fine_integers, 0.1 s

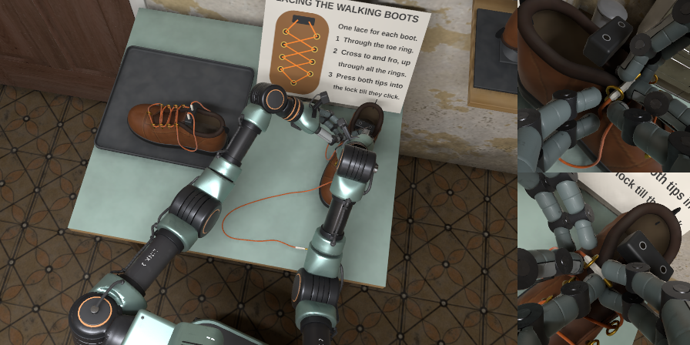R 730 -84 897, 61 10 -78, 64 -64 42, 0, tips 0 -8 145, 12 7 146, -12 3 145. L 739 -45 880, 22 -79 -57, -82 -47 32, 4, tips 0 11 145, 12 -10 147, -12 -10 146. Base. Camera 100 -89 2144, 33 14 -93, 41 -91 1
73049,-8418,89663,25185,12240,9377,0,0,-750,14457,1152,665,14637,-1151,296,14474,73927,-4505,88046,20754,-9923,7870,444,0,1130,14538,1151,-1018,14665,-1152,-1030,14618,0,0,0

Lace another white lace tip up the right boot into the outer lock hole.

73054,-8417,89642,25190,12243,9376,0,0,-215,14196,1152,-9,14353,-1152,204,14483,73910,-4509,87992,20752,-9920,7864,545,0,1120,14517,1151,-1123,14673,-1151,-1053,14610,9,-14,-5
